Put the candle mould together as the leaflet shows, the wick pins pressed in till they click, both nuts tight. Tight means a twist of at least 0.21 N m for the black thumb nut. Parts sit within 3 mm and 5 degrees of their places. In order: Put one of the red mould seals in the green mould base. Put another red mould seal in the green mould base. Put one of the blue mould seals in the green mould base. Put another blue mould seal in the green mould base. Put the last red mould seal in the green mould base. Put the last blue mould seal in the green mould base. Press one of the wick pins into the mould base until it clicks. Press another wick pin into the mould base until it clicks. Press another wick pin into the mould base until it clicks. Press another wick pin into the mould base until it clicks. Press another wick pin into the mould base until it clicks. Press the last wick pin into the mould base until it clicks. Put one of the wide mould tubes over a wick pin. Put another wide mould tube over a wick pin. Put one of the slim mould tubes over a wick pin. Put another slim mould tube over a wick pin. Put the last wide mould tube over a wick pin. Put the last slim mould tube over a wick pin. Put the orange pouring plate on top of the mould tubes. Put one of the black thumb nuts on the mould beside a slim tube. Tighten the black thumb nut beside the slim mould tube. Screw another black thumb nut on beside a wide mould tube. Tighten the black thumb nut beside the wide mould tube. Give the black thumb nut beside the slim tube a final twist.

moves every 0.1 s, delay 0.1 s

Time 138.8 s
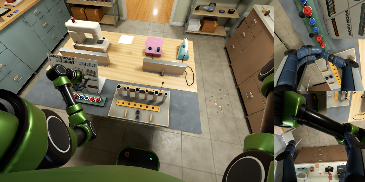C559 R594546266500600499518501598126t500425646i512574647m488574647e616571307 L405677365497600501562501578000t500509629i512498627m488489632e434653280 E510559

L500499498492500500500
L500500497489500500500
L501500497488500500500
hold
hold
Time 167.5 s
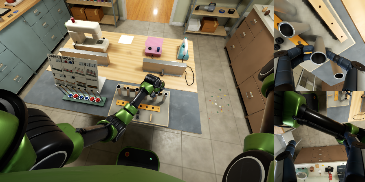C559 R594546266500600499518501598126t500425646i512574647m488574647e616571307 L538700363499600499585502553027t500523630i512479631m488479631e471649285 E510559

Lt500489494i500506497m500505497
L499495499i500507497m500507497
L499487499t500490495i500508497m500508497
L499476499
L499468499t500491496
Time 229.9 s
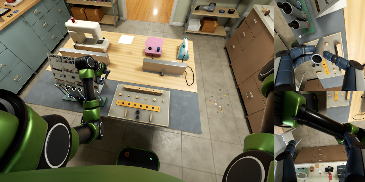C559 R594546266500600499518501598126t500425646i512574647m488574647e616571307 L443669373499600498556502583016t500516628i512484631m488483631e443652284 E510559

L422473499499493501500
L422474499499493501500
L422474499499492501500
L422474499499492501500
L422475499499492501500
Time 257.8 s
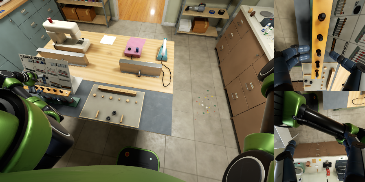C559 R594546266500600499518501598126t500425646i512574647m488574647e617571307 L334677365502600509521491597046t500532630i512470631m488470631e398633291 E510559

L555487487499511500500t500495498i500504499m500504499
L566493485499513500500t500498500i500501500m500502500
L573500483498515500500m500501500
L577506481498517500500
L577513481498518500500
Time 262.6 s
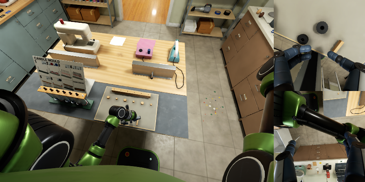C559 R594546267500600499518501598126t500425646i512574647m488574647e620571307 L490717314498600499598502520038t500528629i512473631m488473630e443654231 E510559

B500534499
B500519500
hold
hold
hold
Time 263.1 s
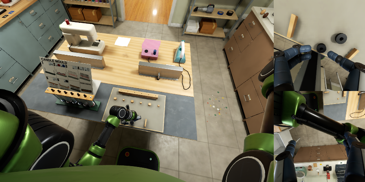C559 R595546266500600499518501598126t500425646i512574647m488574647e618571306 L491717314498600499598502520038t500528629i512473631m488473630e440654232 E510559

hold
hold
hold
hold
hold
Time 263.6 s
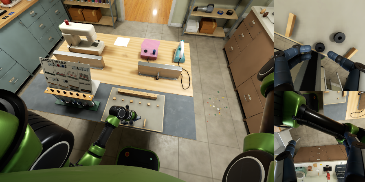C559 R594546267500600499518501598126t500425646i512574647m488574647e616571307 L489717314498600499598502520038t500528629i512473631m488473630e439654232 E510559

hold
hold
hold
hold
L498499499
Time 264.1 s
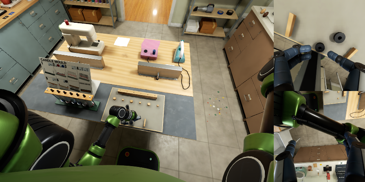C559 R594547267500600499518501598126t500425646i512574647m488574647e616571307 L489717314498600499598502520038t500528629i512473631m488473630e438654232 E510559

L498498498
hold
hold
L499499499
hold
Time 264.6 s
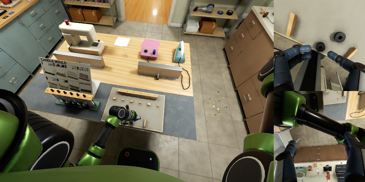C559 R594546267500600499518501598126t500425646i512574647m488574647e616571307 L489717314498600499598502520038t500528629i512473631m488473630e438654232 E510559

hold
hold
L501506499t500499500i500501500m500501500
L502512499t500496498i500503499m500503499
L502519499t500499500i500501500m500501500
L501521499t500496499i500503499m500503499
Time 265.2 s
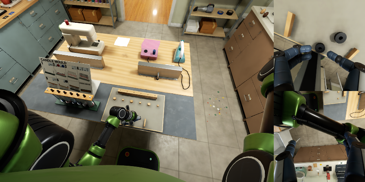C559 R594546267500600499518501598126t500425646i512574647m488574647e616571307 L490719314498600499598502520035t500526629i512474630m488475630e438654232 E510559

L500518499t500500501i500501500m500501500
L500513499t500497499i500503499m500502499
L499507500501500499500t500496501i500504501m500504501
L499504499i500504501
Lt500496501i500504501m500504501
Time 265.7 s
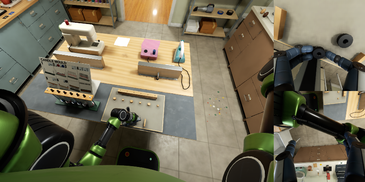C559 R594546267500600499518501598126t500425646i512574647m488574647e616571307 L490725314498600499598502520029t500523629i512477630m488477630e438654233 E510559

Lt500495500i500505500m500505500
Lt500501500i500501500m500505500
Lt500498499i500501499m500501499
Lt500495497i500503498m500502498
Lt500493496i500504498m500503498
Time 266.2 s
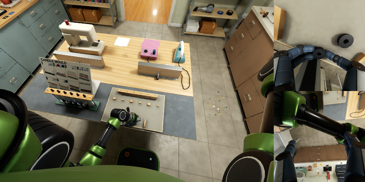C559 R594546267500600499518501598126t500425646i512574647m488574647e616571307 L490726314499600500598501520024t500521630i512480631m488481631e438654233 E510559

L498496500t500495498m500503499
L496489501
L490481504
L482474508500499500500m500504498
L472469514500496500500
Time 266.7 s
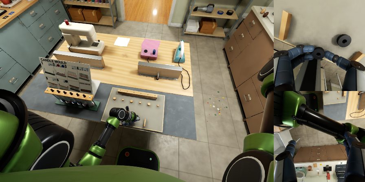C559 R594546267500600499518501598126t500425646i512574647m488574647e616571307 L488722315499600500598501520022t500519629i512480630m488481631e439654232 E510559

L462465520500491500500t500495498
L453462524500485500500t500494497i500505498
L446460528500481501500m500505498
L441459529500478501500t500494497i500506498
L437459529499477501500
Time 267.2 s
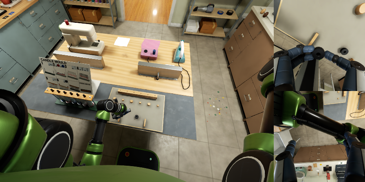C559 R594546267500600499518501598126t500425646i512574647m488574647e616571307 L471706324499600500593501537022t500519629i512480630m488481630e445654231 E510559

L434460526499476501500
L432462524500476501500
L430464519500476501500
L428466516500477501500
L428469513500478501500
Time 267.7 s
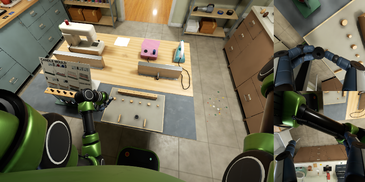C559 R594546267500600499518501598126t500425646i512574647m488574647e616571307 L443690335500600499575500567021t500519629i512480631m488481630e451656241 E510559

L430471511500479501500
L434475511499481501500
L438480511499483501500
L438485513499485501500
L434489516500485501500
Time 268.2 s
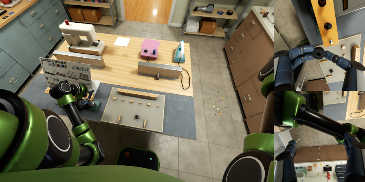C559 R594546267500600499518501598126t500425646i512574647m488574647e616571307 L415679340500600499553501585021t500519629i512480631m488481630e447657256 E510559

L429491519500485501500
L425492521500485501500
L424492523500486501500
L423492523500487501500
L424493523500488501500
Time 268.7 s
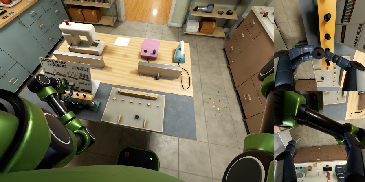C559 R594546266500600499518501598126t500425646i512574647m488574647e617571307 L385676349500600498534502594021t500519629i512480631m488481630e433654272 E510559

L424493523500490501500
L426494523501492501500
L429494522501493501500
L435495520501495501500
L444496517
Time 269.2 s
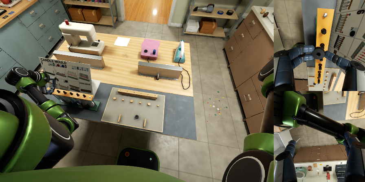C559 R594546266500600499518501598126t500425646i512574647m488574647e617571307 L353674359501600498520502598021t500519629i512480631m488481630e413644286 E510559

L454497514
L465498511
L477499507
L488499504
hold
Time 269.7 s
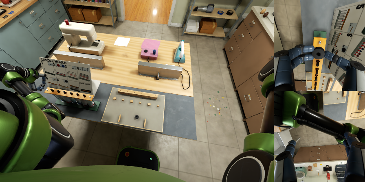C559 R594546266500600499518501598126t500425646i512574647m488574647e617571307 L336673364501600498519502598021t500519629i512480631m488481630e399633294 E510559

hold
hold
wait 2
L502499499
L502498499
hold
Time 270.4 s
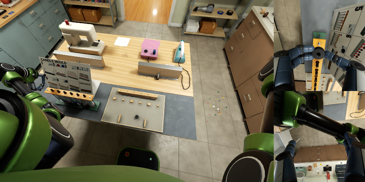C559 R594546266500600499518501598126t500425646i512574647m488574647e617571307 L336673365500600499519501598021t500519629i512480631m488481630e399632294 E510559

hold
hold
L501500499499500502500
L500502499499500503500
L500507499499500503500
L500512498
